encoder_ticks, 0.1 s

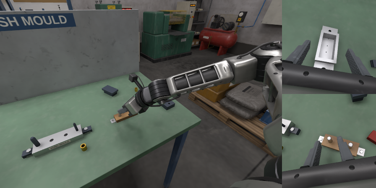R joints 101 61 -120 121 -137 34 57, 496 -181 959, 64 35 -68, 49 -87 0, 38. L joints 13 46 -1 107 -135 64 6, 538 362 953, 76 -11 -64, -14 -99 0, 84. Torso joints 428. Base. Camera 116 -44 1317, 70 -41 -58, -50 -86 0
3201,2745,680,3421,493,2435,2696,38,2195,2569,2036,3266,515,2772,2116,84,428,0,0,2048

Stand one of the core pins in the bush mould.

3175,2726,690,3400,472,2429,2712,38,2195,2569,2036,3266,515,2772,2116,84,428,0,0,2048
